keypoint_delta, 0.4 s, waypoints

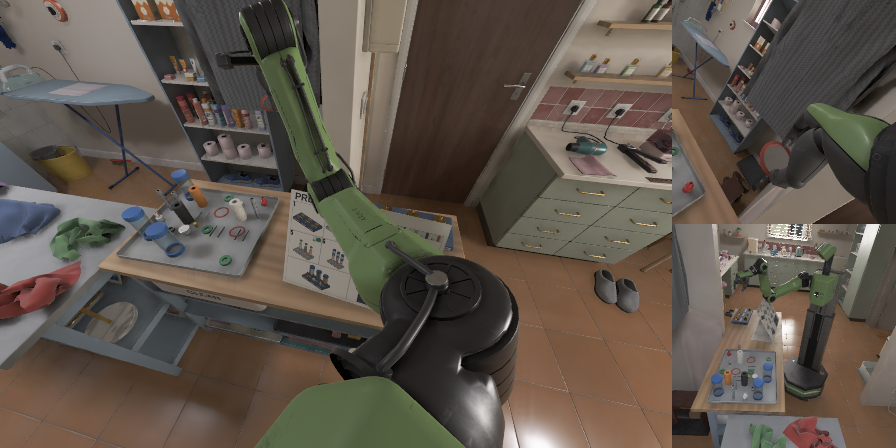R -160 207 609, -7 94 35, -28 -35 89, 26, tips 15 17 124, 15 72 125, 6 45 63, -10 42 56. Base. Head -49 48. Camera 664, 0 75 66, 100 0 0

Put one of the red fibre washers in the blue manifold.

R610425497493470577516466543t500507499i501491499m500500500r500500501 B500500500 E500500
